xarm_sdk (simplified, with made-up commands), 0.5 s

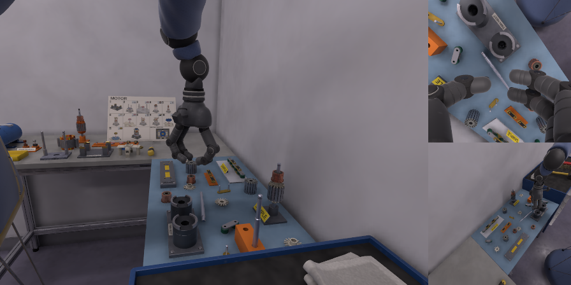R 621 -113 171, 0 0 -100, -51 86 0, 24, tips 0 -24 159, 15 23 160, -15 23 160. Base. Camera 373 -699 417, 46 84 -28, 88 -47 4
arm.set_servo_cartesian([621.2, -113.4, 170.9, -179.9, -0.3, -149.6])
arm.set_gripper_position(136)
arm.move_thumb(0.0, -24.0, 158.7)
arm.move_index(15.2, 22.8, 160.2)
arm.move_middle(-15.2, 22.9, 160.1)
base.move(0.0, 0.0, 0.0)

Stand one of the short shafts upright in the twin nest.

arm.set_servo_cartesian([656.9, -75.0, 104.2, -180.0, 0.3, -129.0])
arm.set_gripper_position(144)
arm.move_thumb(0.0, -24.6, 158.7)
arm.move_index(15.2, 23.8, 160.2)
arm.move_middle(-15.2, 23.8, 160.1)
base.move(-0.1, 0.1, 0.0)
